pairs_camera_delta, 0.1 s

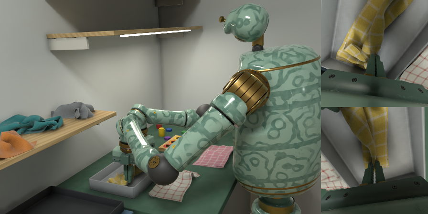R -77 235 1343, 6 97 23, -82 -8 56, 7. L -122 273 1213, -3 97 26, 97 9 -22, 2. Base. Camera 579, -5 -97 -24

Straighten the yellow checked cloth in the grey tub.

R: position x=+4 y=-15 z=-5 rotation rx=+0.6 ry=-2.0 rz=-0.3 grip=+1 | L: position x=+0 y=-16 z=-5 rotation rx=-0.5 ry=+4.0 rz=-1.6 grip=-2 | base forward=+0 left=+0 turn_left=+0.0
